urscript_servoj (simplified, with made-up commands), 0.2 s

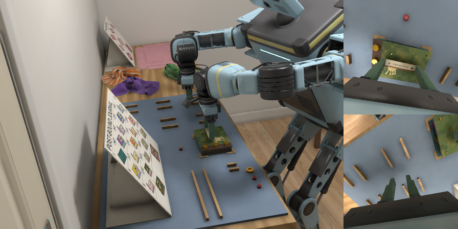R joints 105 53 -74 123 86 -99 100, 427 -226 104, 0 0 -100, 52 85 0, 29. L joints 125 11 -104 96 -85 77 65, 464 -6 67, 0 0 -100, -31 -95 0, 79. Torso joints 380. Base. Camera 1072 1084 763, -35 -83 -44, -90 43 -9
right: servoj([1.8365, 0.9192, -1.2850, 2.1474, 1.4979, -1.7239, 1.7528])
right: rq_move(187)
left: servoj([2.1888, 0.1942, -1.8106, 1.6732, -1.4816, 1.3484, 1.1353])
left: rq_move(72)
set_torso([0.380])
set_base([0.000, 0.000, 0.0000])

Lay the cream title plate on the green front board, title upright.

left: servoj([2.1857, 0.1865, -1.8090, 1.6473, -1.4787, 1.3514, 1.1215])
left: rq_move(92)
set_base([0.000, 0.000, -0.0001])
